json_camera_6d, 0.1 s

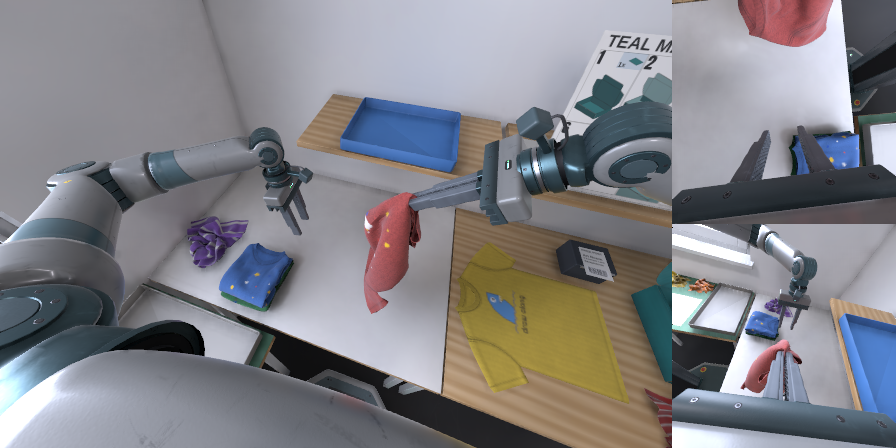R 155 -43 460, -65 16 75, 35 -81 48, 4. L -106 -1 735, 19 65 74, -28 75 -59, 50. Base. Head 18 52. Camera 1592, 0 -61 -79
{"right": {"position": [0.155, -0.043, 0.460], "rotation": [-0.679, -0.570, -0.463, 0.350, -0.806, 0.478], "gripper": 0.004}, "left": {"position": [-0.106, -0.001, 0.735], "rotation": [0.941, 0.096, -0.324, -0.281, 0.753, -0.594], "gripper": 0.050}, "base": [0.000, 0.000, 0.000], "head": [0.315, 0.909]}

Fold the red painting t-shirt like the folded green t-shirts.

{"right": {"position": [0.147, -0.052, 0.436], "rotation": [-0.670, -0.555, -0.492, 0.328, -0.817, 0.474], "gripper": 0.001}, "left": {"position": [-0.106, -0.001, 0.735], "rotation": [0.941, 0.096, -0.324, -0.281, 0.753, -0.594], "gripper": 0.050}, "base": [0.000, 0.000, 0.000], "head": [0.315, 0.909]}
